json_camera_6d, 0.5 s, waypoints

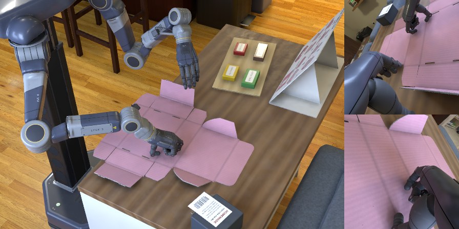R -20 142 1797, 5 74 67, 98 -16 11, 29, tips 14 16 107, 16 77 107, 6 44 74, -10 40 66, -21 39 60. L 51 -140 1926, 12 80 59, -10 -59 80, 95, tips 16 10 123, 20 -102 125, 4 -98 126, -13 -96 123, -28 -87 109. Base. Camera 1320, -4 -73 -68
{"right": {"position": [-0.020, 0.142, 1.797], "rotation": [-0.191, -0.653, 0.733, 0.980, -0.164, 0.109], "gripper": 0.029, "thumb": [0.014, 0.016, 0.107], "index": [0.016, 0.077, 0.107], "middle": [0.006, 0.044, 0.074], "ring": [-0.010, 0.040, 0.066], "little": [-0.021, 0.039, 0.060]}, "left": {"position": [0.051, -0.140, 1.926], "rotation": [-0.988, 0.153, -0.006, -0.096, -0.587, 0.804], "gripper": 0.095, "thumb": [0.016, 0.010, 0.123], "index": [0.020, -0.102, 0.125], "middle": [0.004, -0.098, 0.126], "ring": [-0.013, -0.096, 0.123], "little": [-0.028, -0.087, 0.109]}, "base": [0.000, 0.000, 0.000]}

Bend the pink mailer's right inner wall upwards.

{"right": {"position": [-0.024, 0.140, 1.794], "rotation": [-0.194, -0.657, 0.728, 0.980, -0.168, 0.109], "gripper": 0.033, "thumb": [0.024, 0.014, 0.108], "index": [0.015, 0.080, 0.109], "middle": [0.006, 0.044, 0.074], "ring": [-0.010, 0.040, 0.066], "little": [-0.021, 0.039, 0.059]}, "left": {"position": [0.036, -0.116, 1.898], "rotation": [-0.957, 0.247, -0.153, -0.271, -0.569, 0.777], "gripper": 0.096, "thumb": [0.015, 0.012, 0.123], "index": [0.021, -0.106, 0.124], "middle": [0.004, -0.107, 0.125], "ring": [-0.013, -0.107, 0.122], "little": [-0.028, -0.104, 0.103]}, "base": [0.000, 0.000, 0.000]}
